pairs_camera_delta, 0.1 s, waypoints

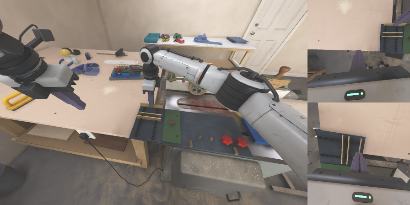R -13 6 562, 0 71 70, 17 -69 70, 3. L -260 11 365, 0 47 88, 100 -1 0, 0. Base. Head 0 44. Camera 1375, 0 -72 -69

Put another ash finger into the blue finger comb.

R: position x=+91 y=-3 z=-21 rotation rx=-0.5 ry=+6.5 rz=+6.1 grip=-2 | L: position x=+0 y=+0 z=+0 rotation rx=-0.1 ry=-0.3 rz=+0.0 grip=+1 | base forward=+0 left=+0 turn_left=+0.0 | head pan=+0.9 tilt=-0.2
